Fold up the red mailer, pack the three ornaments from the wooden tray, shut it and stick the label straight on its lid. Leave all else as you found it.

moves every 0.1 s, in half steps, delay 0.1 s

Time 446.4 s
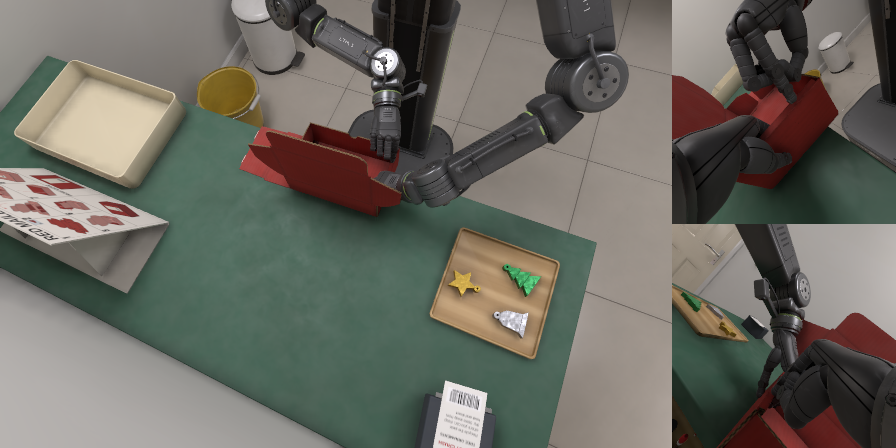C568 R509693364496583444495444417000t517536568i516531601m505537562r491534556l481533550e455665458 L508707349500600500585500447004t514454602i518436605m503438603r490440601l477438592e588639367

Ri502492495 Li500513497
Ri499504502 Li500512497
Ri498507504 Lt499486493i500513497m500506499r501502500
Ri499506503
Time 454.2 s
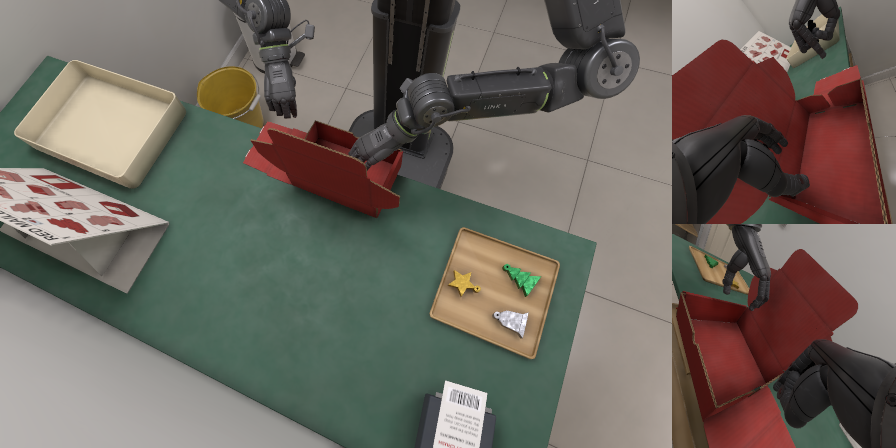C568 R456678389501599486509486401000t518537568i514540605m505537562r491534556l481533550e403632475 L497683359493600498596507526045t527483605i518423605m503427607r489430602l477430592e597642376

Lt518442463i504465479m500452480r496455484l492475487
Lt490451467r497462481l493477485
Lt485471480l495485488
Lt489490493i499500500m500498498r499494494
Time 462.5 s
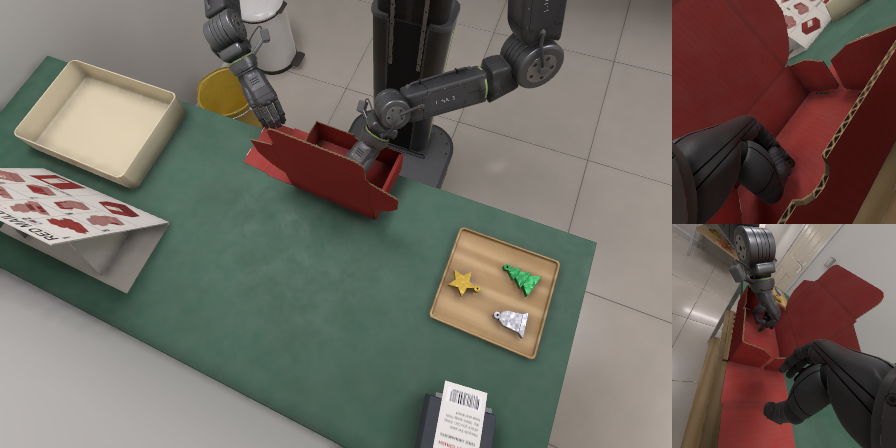C568 R442689398508599488554485417042t513513605i518567605m504569605r490569602l477570592e416638494 L486712364489599490572515568000t518463568i515461604m505464562r492466555l481468550e580661401

R457560565467478476500i500501500 Li499493501
R464574556464488473500 Li498493501
R475576545468496474500 Li498492501
R485572531474500480500 Li498492501
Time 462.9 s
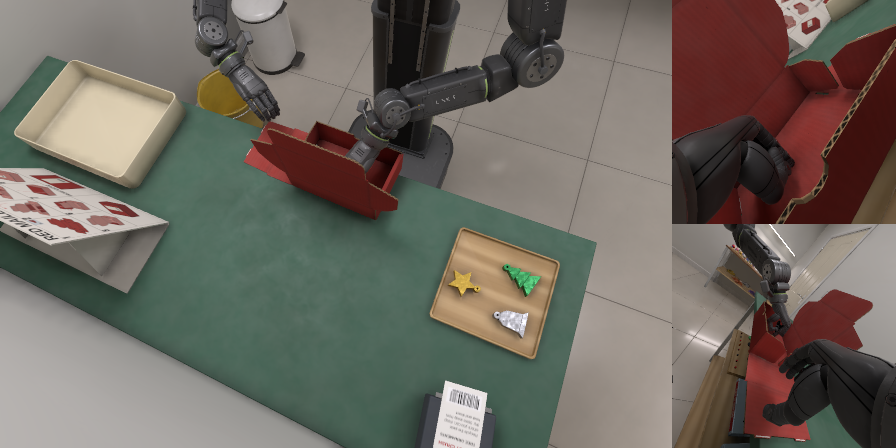C568 R436698409523594475562465429044t513511605i518568605m503568605r490568602l477570592e419636501 L486712365489599490572515568000t518463568i514460604m505464562r492466555l481468550e580661401

R495562517483500487500 Li498491502
R500554506491500493500
R504544495 Li498490502
R505534489 Li498490502
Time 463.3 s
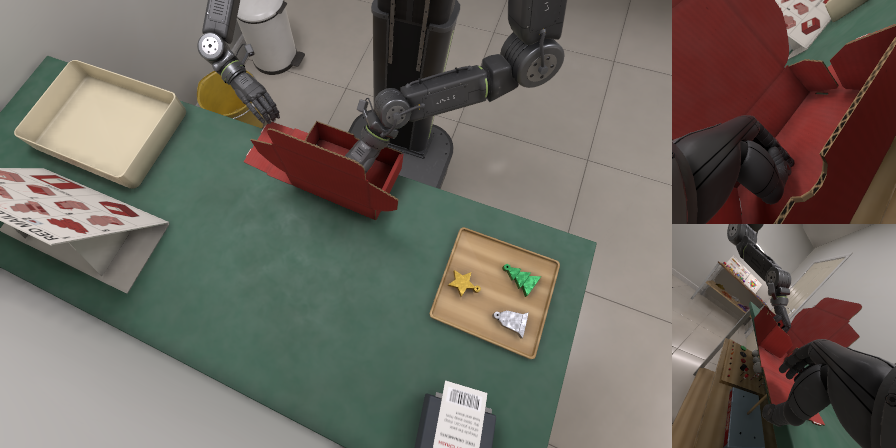C568 R434708412532587463558451435044t513511605i518568605m503568605r490568602l477570592e428644500 L486712365489599490572515568000t518463568i514459605m505464562r492466555l481468550e580661401

R508522479 Li498490502
R508510471
R510502465 Li498489502
R510500465 Li498489502
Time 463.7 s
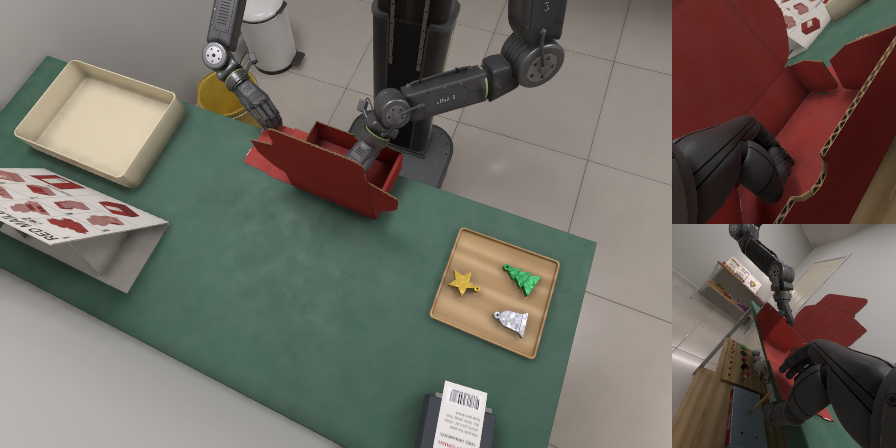C568 R435713410532587463558451435044t513511605i518568605m503568605r490568602l477570592e430647496 L486712365489599490572515568000t518463568i514459605m505464562r492466555l481468550e580661401

R510494465 Li498489502
R509488469
R506474477 Li498488502
R506460487t500501500 Li498488502
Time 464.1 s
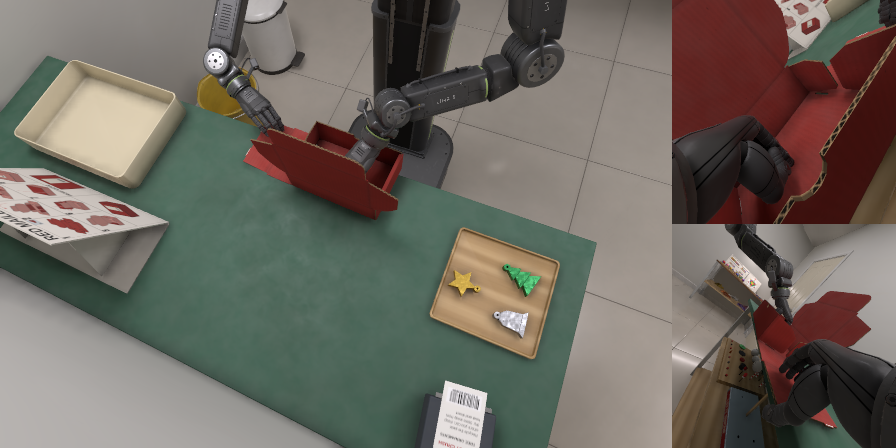C568 R436712405532587464558451435045t513510604i518568605m503568605r490568602l477570592e429649493 L486712365489599490572515568000t518463568i514459605m505464562r492466555l481468550e580661401

R509444490e476474520 Li498488502
R513430491t500503500
R522420488t500504500 Li498487502
R529416485
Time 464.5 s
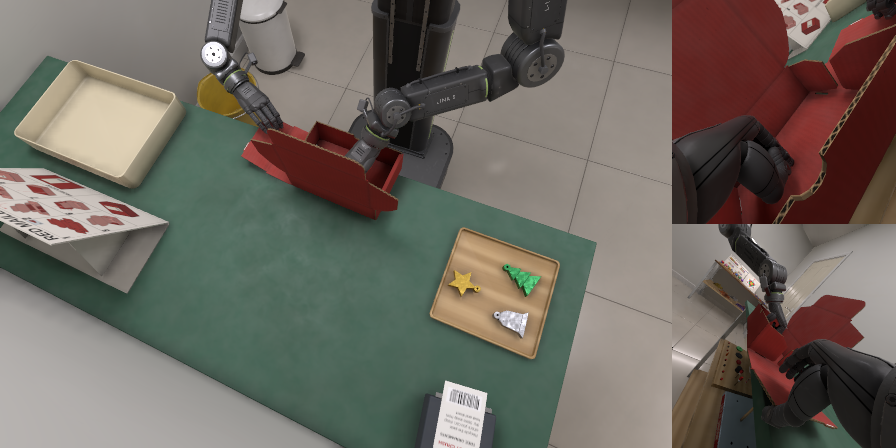C568 R437704403532588464558452435046t513509604i518568605m503568605r490568602l477570592e426645495 L486712365489599490572515568000t518463568i514459605m505464562r492466555l481468550e580661401

R537414479 Li497486502
R544416477
R554422471t500502500
R561430467 Li498487502
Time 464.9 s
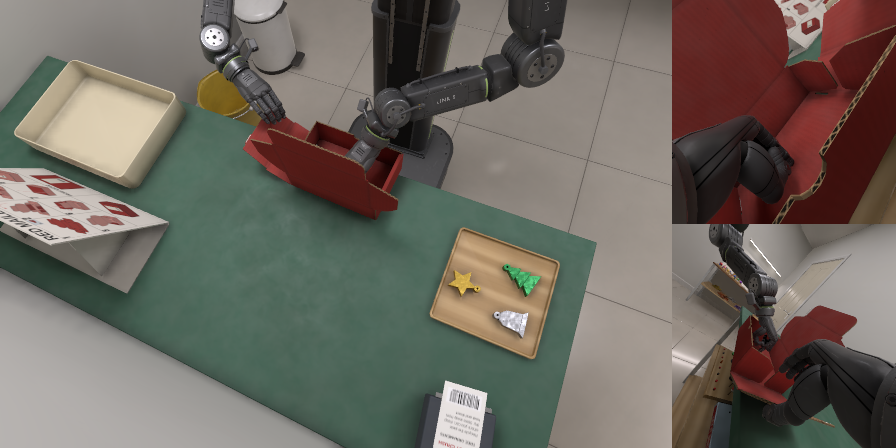C568 R442691401531588464558452434044t513511604i518568605m503568605r490568602l477570592e422640498 L486712365489599490572515568000t518463568i514458605m505464562r492466555l481468550e581661401

R568440465
R573446462
R578456459
R580464458
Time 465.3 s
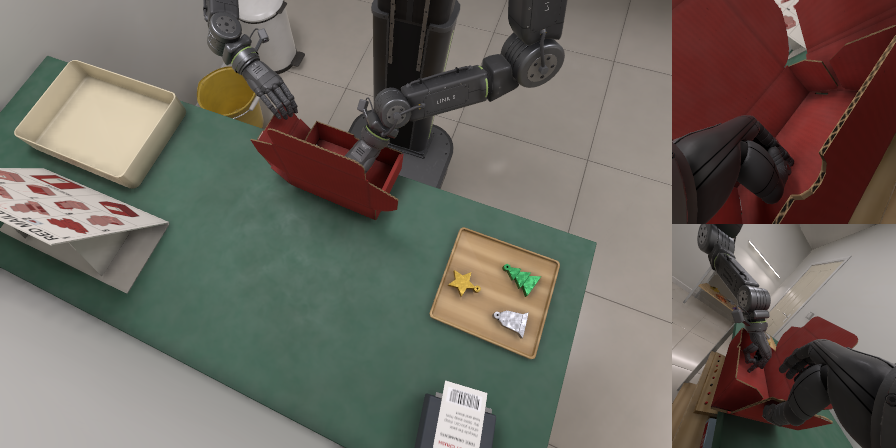C568 R452681396532588464558452434044t512511605i518568605m503568605r490568602l477570592e418638496 L486712365489599490572515568000t518463568i514458605m505464562r492466555l481468550e581661401

R575474461
R566482464
R547490474
R525496486
